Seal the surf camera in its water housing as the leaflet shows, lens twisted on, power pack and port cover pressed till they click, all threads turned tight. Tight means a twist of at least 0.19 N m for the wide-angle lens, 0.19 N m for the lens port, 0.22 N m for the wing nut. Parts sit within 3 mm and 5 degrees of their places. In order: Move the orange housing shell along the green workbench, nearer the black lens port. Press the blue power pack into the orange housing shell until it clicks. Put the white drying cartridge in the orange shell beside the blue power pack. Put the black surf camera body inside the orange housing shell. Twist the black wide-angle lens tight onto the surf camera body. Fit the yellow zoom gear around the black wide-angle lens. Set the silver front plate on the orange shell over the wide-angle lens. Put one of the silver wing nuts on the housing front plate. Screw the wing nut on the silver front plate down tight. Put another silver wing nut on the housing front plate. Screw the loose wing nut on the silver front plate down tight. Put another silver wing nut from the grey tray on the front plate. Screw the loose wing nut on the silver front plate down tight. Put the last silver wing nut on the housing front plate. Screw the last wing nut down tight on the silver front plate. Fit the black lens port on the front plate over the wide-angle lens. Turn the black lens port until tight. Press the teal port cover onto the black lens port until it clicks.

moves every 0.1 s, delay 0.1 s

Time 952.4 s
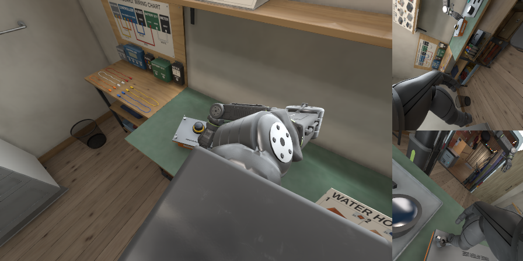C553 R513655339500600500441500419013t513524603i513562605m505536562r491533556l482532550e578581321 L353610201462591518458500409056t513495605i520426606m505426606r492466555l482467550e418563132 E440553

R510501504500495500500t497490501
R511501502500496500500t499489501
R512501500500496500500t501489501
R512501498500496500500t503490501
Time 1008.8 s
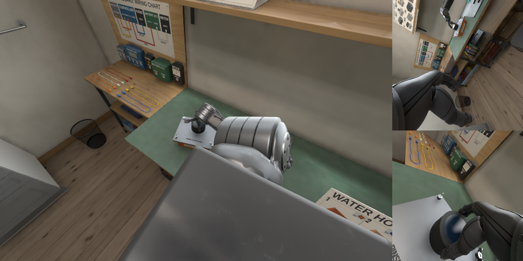C553 R502648374498600501491499600073t513497605i520583605m505582605r491536547l482535543e563611301 L353609201462591518458500409056t513495605i520426606m505426606r492466555l482467550e418563132 E440553

Rt500499500i500501500m500501500
Rt500499500i500501500m500502500
Rt500499500i500502500m500502500
Rt500499500i500502500m500503500
Rt500496499i500504499m500505500r500500501l500499501
Rt500495499i499505499r501498503l500500502
Rm500503500r500499505l500499503
Ri499501500r500499503l501498505
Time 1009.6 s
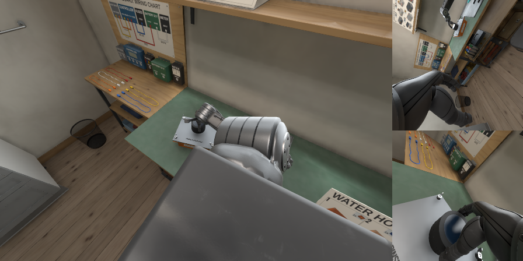C553 R503648374498600500491500600081t513491604i520588604m505588605r491535548l481535544e563611301 L353609201462591518458500409056t513495605i520426606m505426606r492466555l482467550e418563132 E440553

R501500500r500500502
Rr500501503l500500502
R501499500500497500500l500500501
R501495500500480500500r500500503l500500501e521481510
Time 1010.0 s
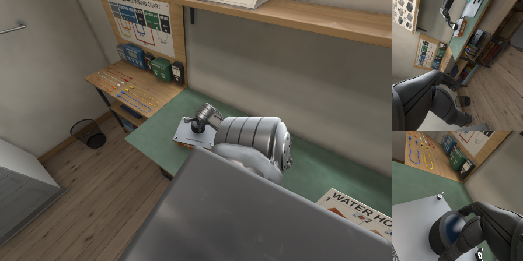C553 R502649374498600500491500600081t513489603i520589604m505589605r492534552l482533548e563611301 L353609201462591518458500409056t513495605i520426606m505426606r492466555l482467550e418563132 E440553

R501491500500461500500e537461520
R502492500500448500500l500500501
R502495500500443501500r500499501
R501498500500443501500e524436543
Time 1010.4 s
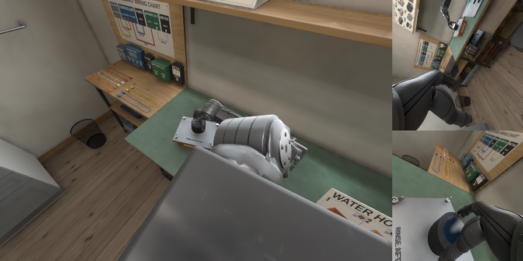C553 R503647374499600499454500589081t513489603i519589604m505589605r492534555l482533549e573600307 L353609201462591518458501409056t513495605i520426606m505426606r492466555l482467550e418563132 E440553

R501499501500443501500r500500501l501500501e508453538
R500499501500443501500
R500498501500443502500
R500498501500442502500
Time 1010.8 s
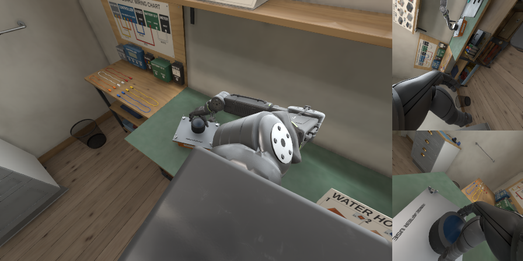C553 R503647374500600498407501536081t513489603i519589604m505589605r492534556l482533550e578582321 L353609201462591518458500409056t513495605i520426606m505426606r492466555l482467550e418563132 E440553

R500498500499442502500
R500501500499442502500e465494537
R500504500500445501500e463485540
R501504501500462501500e472483530
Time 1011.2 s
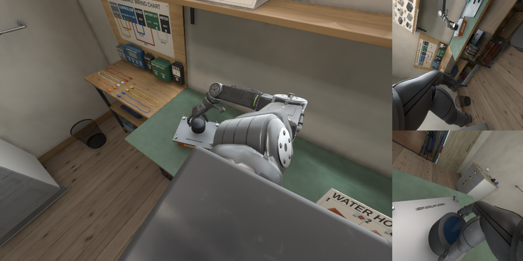C553 R502647374500600498406499465081t513489603i519589604m505589605r492534556l482533550e568580332 L353609201462591518458500409056t513495605i520426606m505426606r492466555l482467550e418563132 E440553

R502503501500482500500t500503501i500498501m500497500e485487517
Rt500505501i500495501m500495500
Ri500498501
Rt499504501i501501500m500495500
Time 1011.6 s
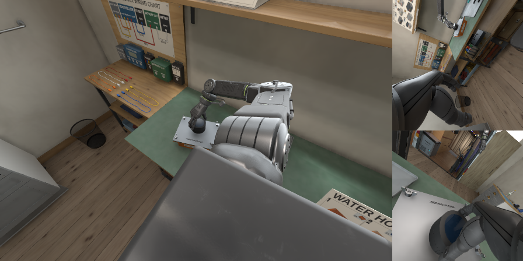C553 R503648374500600498423499436081t513491604i519588605m505587605r492534556l482533550e561575340 L353609200462591518458500409056t513495605i520426606m505426606r492466555l482467550e419563132 E440553

Rt499506500m500495500
Rt500506500m501500500
Rt500505501i500496501m500498500
Rt500513503i499490503m500493501r500500498l500500498
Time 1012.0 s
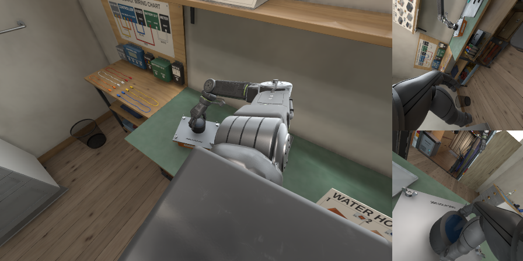C553 R502648374500600498423499436078t513496604i520589604m505584605r492534556l482533550e561575340 L353609201462591518458500409056t513495605i520426606m505426606r492466555l482467550e418563132 E440553

Rt500522502i499486503m500487500
Rt500526502m500487500r500500497
R501501500500503500500t500526501l500500498
R500501500500520500500i499490502m500487499r500500498
